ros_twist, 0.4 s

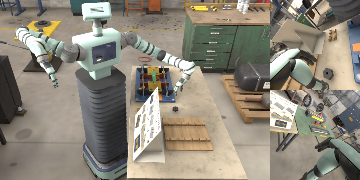R 258 -429 435, 0 0 -100, 100 0 0, 81, tips 13 -10 103, 18 89 104, 3 90 105. L 436 398 133, 0 0 -100, -15 99 0, 59, tips 12 -3 105, 18 -75 106, 3 -75 106. Base. Camera 1434 -708 1151, -67 48 -57, 58 82 0

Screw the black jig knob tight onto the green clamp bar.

right_twist: {linear: {x: 0.001, y: -0.001, z: -0.001}, angular: {x: 0.00, y: 0.00, z: 0.00}}
right_gripper: {position: 0.081}
right_thumb: {thumb_x: 0.000, thumb_y: 0.000, thumb_z: 0.000}
right_index: {index_x: 0.000, index_y: 0.000, index_z: 0.000}
right_middle: {middle_x: 0.000, middle_y: 0.000, middle_z: 0.000}
left_twist: {linear: {x: 0.065, y: -0.081, z: -0.132}, angular: {x: 0.00, y: 0.01, z: 0.25}}
left_gripper: {position: 0.060}
left_thumb: {thumb_x: 0.000, thumb_y: 0.000, thumb_z: 0.000}
left_index: {index_x: 0.000, index_y: 0.000, index_z: 0.000}
left_middle: {middle_x: 0.000, middle_y: 0.000, middle_z: 0.000}
cmd_vel: {linear: {x: 0.000, y: 0.000}, angular: {z: 0.000}}
